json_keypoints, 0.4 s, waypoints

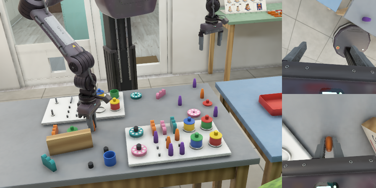R 421 -379 20, 0 0 -100, 70 -71 0, 17. L 282 349 173, 0 0 -100, 0 -100 0, 110. Base. Camera 1392 -647 686, -78 40 -47, 48 87 -5
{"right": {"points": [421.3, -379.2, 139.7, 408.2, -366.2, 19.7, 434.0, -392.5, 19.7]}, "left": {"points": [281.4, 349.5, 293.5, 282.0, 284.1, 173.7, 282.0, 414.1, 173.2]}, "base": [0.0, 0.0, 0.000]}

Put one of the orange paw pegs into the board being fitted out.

{"right": {"points": [404.8, -381.6, 195.5, 397.5, -374.2, 75.5, 411.5, -388.5, 75.5]}, "left": {"points": [282.0, 349.7, 293.9, 281.7, 284.6, 174.0, 281.8, 414.6, 173.9]}, "base": [-0.1, -0.1, 0.000]}
